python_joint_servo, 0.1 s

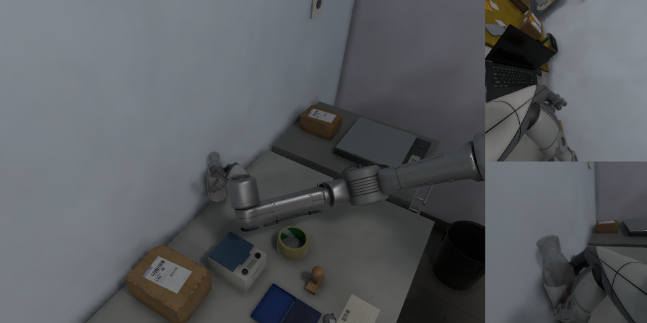R joints 33 34 -18 64 -15 -93 151, 703 -613 97, 55 -44 -71, -63 -78 0, 52, tips 13 15 134, 25 84 136, 6 83 135, -11 78 131. L joints 39 30 -11 109 -129 57 -70, 665 25 404, 25 -97 2, -89 -22 40, 104, tips 9 10 133, 25 -112 135, 7 -113 135, -11 -113 131. Torso joints 689. Camera 752 195 877, -12 -75 -65, -99 16 -1
right.servo_j([0.584, 0.595, -0.318, 1.109, -0.259, -1.629, 2.641])
right.gripper.move(0.052)
right.move_thumb(0.013, 0.015, 0.134)
right.move_index(0.025, 0.084, 0.136)
right.move_middle(0.006, 0.083, 0.135)
right.move_ring(-0.011, 0.078, 0.131)
left.servo_j([0.682, 0.522, -0.189, 1.904, -2.251, 0.992, -1.228])
left.gripper.move(0.104)
left.move_thumb(0.009, 0.010, 0.133)
left.move_index(0.025, -0.112, 0.135)
left.move_middle(0.007, -0.113, 0.135)
left.move_ring(-0.011, -0.113, 0.131)
torso.move(0.689)

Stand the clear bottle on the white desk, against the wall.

right.servo_j([0.584, 0.595, -0.318, 1.107, -0.259, -1.628, 2.641])
right.gripper.move(0.054)
right.move_thumb(0.013, 0.014, 0.134)
right.move_index(0.025, 0.085, 0.135)
right.move_middle(0.006, 0.085, 0.135)
right.move_ring(-0.011, 0.080, 0.131)
